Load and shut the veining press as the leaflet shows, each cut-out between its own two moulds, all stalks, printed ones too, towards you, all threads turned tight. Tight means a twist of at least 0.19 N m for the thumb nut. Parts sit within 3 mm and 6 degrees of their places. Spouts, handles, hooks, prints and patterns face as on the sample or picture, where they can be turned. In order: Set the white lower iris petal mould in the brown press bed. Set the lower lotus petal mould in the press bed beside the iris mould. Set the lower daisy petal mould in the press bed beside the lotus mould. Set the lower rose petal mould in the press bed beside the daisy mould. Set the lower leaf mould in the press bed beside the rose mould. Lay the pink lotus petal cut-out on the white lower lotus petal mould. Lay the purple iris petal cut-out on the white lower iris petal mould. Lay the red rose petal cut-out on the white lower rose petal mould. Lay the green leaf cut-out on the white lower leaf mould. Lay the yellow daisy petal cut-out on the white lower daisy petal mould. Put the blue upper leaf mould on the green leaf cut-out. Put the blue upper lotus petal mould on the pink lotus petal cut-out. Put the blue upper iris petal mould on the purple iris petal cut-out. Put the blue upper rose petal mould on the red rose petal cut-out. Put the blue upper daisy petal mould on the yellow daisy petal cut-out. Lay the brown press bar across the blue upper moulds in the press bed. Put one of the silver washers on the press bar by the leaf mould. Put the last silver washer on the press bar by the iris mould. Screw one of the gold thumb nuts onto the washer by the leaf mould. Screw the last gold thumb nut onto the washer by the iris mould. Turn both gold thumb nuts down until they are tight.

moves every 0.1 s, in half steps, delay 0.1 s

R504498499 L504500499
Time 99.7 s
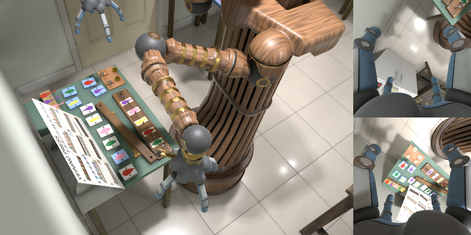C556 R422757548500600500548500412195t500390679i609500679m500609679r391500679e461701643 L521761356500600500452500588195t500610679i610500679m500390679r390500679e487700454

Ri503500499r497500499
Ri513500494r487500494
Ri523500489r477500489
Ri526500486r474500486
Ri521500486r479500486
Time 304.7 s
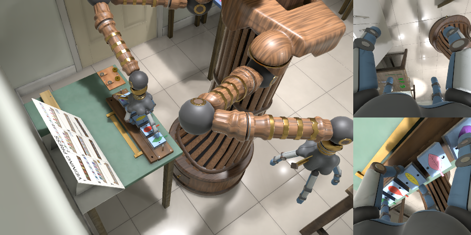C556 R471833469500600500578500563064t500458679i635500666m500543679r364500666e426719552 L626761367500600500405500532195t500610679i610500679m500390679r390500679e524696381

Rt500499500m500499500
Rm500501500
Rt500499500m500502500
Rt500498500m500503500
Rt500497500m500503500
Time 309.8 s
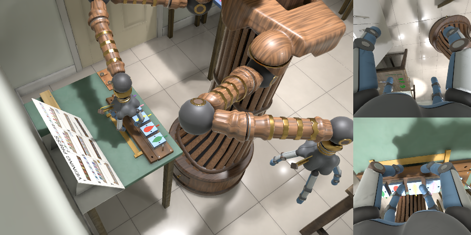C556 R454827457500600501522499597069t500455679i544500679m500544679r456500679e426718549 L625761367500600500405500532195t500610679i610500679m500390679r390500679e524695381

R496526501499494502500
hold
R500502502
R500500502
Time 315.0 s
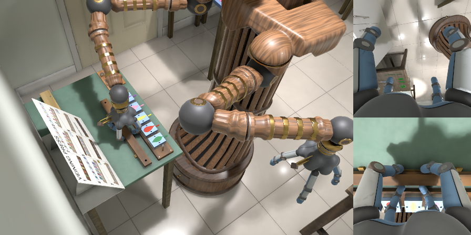C556 R452840455500600500517500599069t500456679i544500679m500544679r456500679e426727546 L625761367500600500405500532195t500610679i610500679m500390679r390500679e524695381

Rt500506500i495500500m500494500r505500500
Rt500501499i495500500m500498499r505500500
Ri499500500m500499499r501500500
Rt500506498i495500498m500492497r505500498
Rt500510497i490501496m500487496r510499496
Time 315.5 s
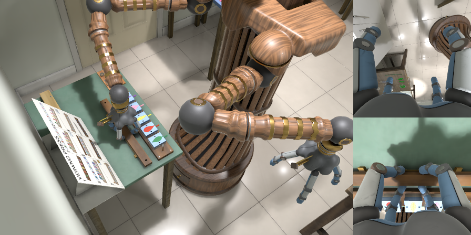C556 R452840455500600500517500599058t500461679i539500679m500539679r461501679e426727546 L625761367500600500405500532195t500610679i610500679m500390679r390500679e524695381

Rt500512496i485501494m501483494r515499494
R500492502m502485494
R500478502m503487495r513497495
R500468502i488503495m504488495r513496495
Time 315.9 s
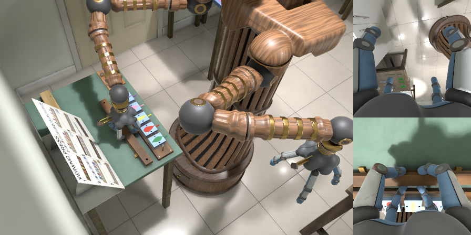C556 R452839455500600500517500599052t500464678i536498678m498535678r463502678e426726547 L625761367500600500405500532195t500610679i610500679m500390679r390500679e524695380

R500468502i488504495e502478500
R502476501e501484498
Ri489505495r513494494
R500496502500502500500
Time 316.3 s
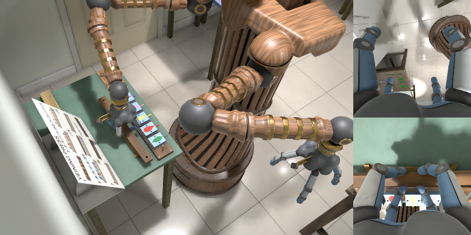C556 R452834455500600500517500599052t500464678i536498678m498535678r463502678e426722547 L626761367500600500405500532195t500610679i610500679m500390679r390500679e524695381

hold
Rm505488495r513493495
R503488503
R503472505i488506495m506488495
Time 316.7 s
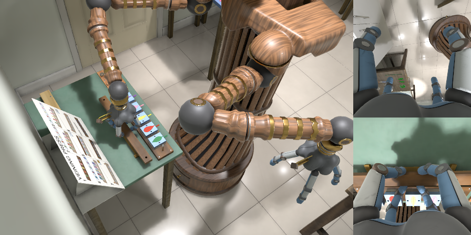C556 R452833455500600500518500598052t500464678i536498678m498535678r463502678e426722547 L625761367500600500405500532195t500610679i610500679m500390679r390500679e524695381

R513454513
R533442525e502460518
R553444541500502500500i489507495r513492494e503456522
R570460554e501468524
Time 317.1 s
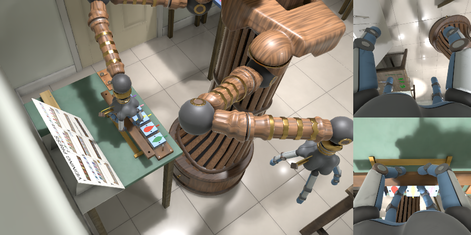C556 R458823460500600500518500598052t500464678i536498678m498535678r463502678e426714552 L625761367500600500405500532195t500610679i610500679m500390679r390500679e524696381

R570480554500502500500e502482516
R557498544m507488495r513491494e501494506
R538508530
R518514516
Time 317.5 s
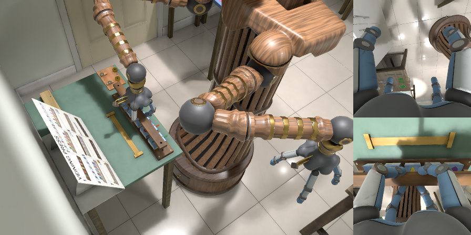C556 R471821469499600499519501598052t500464678i536498678m498535678r463501678e427711554 L626761367500600500405500532195t500610679i610500679m500390679r390500679e524696381

R506512507
Ri488508495m508488495
hold
hold
R500500502
